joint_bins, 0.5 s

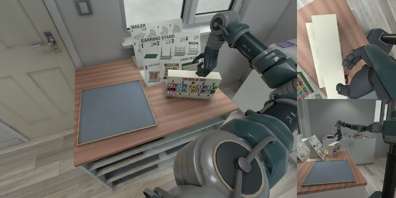R joints 102 113 -86 91 -92 100 -12, 276 -648 1041, 67 -9 -74, -72 15 -67, 40, tips 15 19 125, 24 74 125, 7 74 125, -10 40 66, -22 39 60. Torso joints 701. Base. Head -50 48. Camera 101 -67 1421, 43 -51 -74, -77 -64 0

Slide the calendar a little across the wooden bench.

117 104 130 89 124 135 62 106 128 128 128 128 128 128 128 128 128 128 128 128 128 128 128 128 128 128 128 128 128
